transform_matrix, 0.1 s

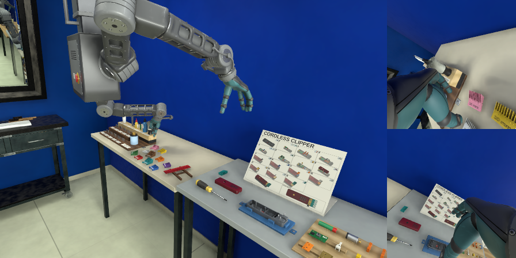R 392 -509 1339, 0 0 -100, 100 0 0, 96, tips 15 -12 123, 21 106 124, 4 106 125, -13 107 122. L 422 323 985, -27 3 -96, -27 -96 5, 36, tips 15 -12 124, 15 -82 125, 6 -44 74, -10 -40 66. Base. Camera -246 -1175 1534, 53 79 -30, 83 -55 3
right matrix: -0.001 1.000 -0.001 0.392 1.000 0.001 0.000 -0.509 0.000 -0.001 -1.000 1.339; gripper: 0.096; thumb: 0.015 -0.012 0.123; index: 0.021 0.106 0.124; middle: 0.004 0.106 0.125; ring: -0.013 0.107 0.122
left matrix: 0.924 -0.268 -0.274 0.422 -0.270 -0.962 0.031 0.323 -0.271 0.045 -0.961 0.985; gripper: 0.036; thumb: 0.015 -0.012 0.124; index: 0.015 -0.082 0.125; middle: 0.006 -0.044 0.074; ring: -0.010 -0.040 0.066
base: 0.000 0.000 0.000

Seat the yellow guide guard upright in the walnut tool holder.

right matrix: -0.001 1.000 0.000 0.392 1.000 0.001 0.001 -0.509 0.001 0.000 -1.000 1.339
left matrix: 0.942 -0.120 -0.313 0.435 -0.123 -0.992 0.011 0.301 -0.312 0.029 -0.950 0.964; gripper: 0.038; thumb: 0.015 -0.010 0.124; index: 0.015 -0.083 0.125
